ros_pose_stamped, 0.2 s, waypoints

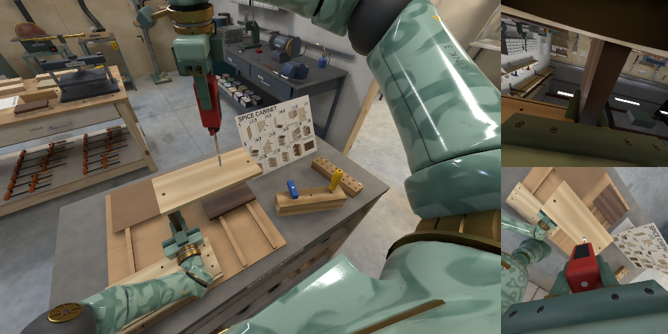R 479 -160 1369, 7 -5 -100, 85 -51 9, 42. L 508 8 985, 99 -1 12, 1 100 -1, 16. Base. Head -30 45. Camera 92 -41 1553, 61 -35 -71, -50 -87 0
right_pose: {position: {x: 0.4785, y: -0.1604, z: 1.3695}, orientation: {x: 0.870, y: 0.491, z: 0.017, w: 0.040}}
right_gripper: {position: 0.0417}
left_pose: {position: {x: 0.5077, y: 0.0083, z: 0.9851}, orientation: {x: 0.000, y: 0.662, z: -0.006, w: 0.749}}
left_gripper: {position: 0.0158}
base: {forward: 0.0000, left: 0.0000, turn_left: 0.000}
head: {pan: -0.525, tilt: 0.786}

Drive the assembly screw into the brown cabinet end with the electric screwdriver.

right_pose: {position: {x: 0.4898, y: -0.1067, z: 1.3641}, orientation: {x: 0.871, y: 0.491, z: 0.014, w: 0.027}}
right_gripper: {position: 0.0317}
left_pose: {position: {x: 0.5079, y: 0.0083, z: 0.9839}, orientation: {x: -0.009, y: 0.667, z: -0.013, w: 0.745}}
left_gripper: {position: 0.0000}
head: {pan: -0.522, tilt: 0.785}
